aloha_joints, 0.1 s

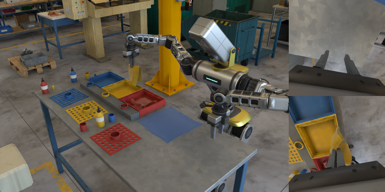R joints 61 120 -57 82 -77 99 -122, 169 -656 203, 0 1 -100, -100 0 0, 4. L joints 120 58 -110 133 -75 84 -19, 313 199 133, 0 0 -100, -100 1 0, 50. Torso joints 375. Base. Camera 1218 782 904, -55 -69 -47, -77 64 -4
[2.089, 1.015, -1.925, 2.322, -1.308, 1.458, -0.334, 0.45, 1.061, 2.089, -0.993, 1.436, -1.339, 1.729, -2.129, 0.03, 0.375, 0.000, 0.000, 0.000]

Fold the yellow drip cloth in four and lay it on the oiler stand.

[2.089, 1.015, -1.925, 2.322, -1.308, 1.458, -0.334, 0.45, 1.068, 2.078, -1.055, 1.373, -1.353, 1.685, -2.196, 0.05, 0.375, 0.000, 0.000, 0.000]
